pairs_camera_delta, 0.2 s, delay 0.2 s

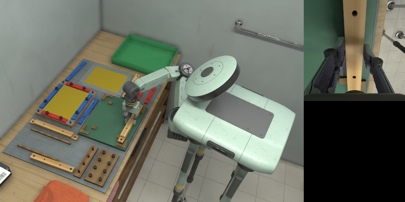R -120 111 1800, -5 70 72, 93 29 -21, 29. Base. Camera 1457, 10 -69 -72

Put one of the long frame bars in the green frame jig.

position x=-3 y=+1 z=+2 rotation rx=-1.5 ry=+5.0 rz=-5.1 grip=-12 | base forward=+0 left=+0 turn_left=+0.0
